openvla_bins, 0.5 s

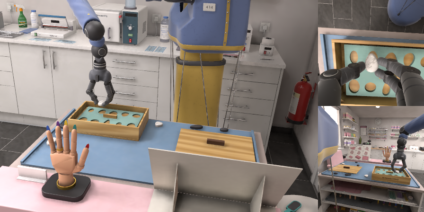R -293 -23 1641, -5 91 41, 98 11 -14, 24, tips 0 -24 176, 15 24 178, -15 20 177. Base. Camera 1629, 5 -91 -42

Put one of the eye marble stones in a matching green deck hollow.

130 143 131 129 136 132 15 128 128 128 128 128 128 128 128 128 128 128 128
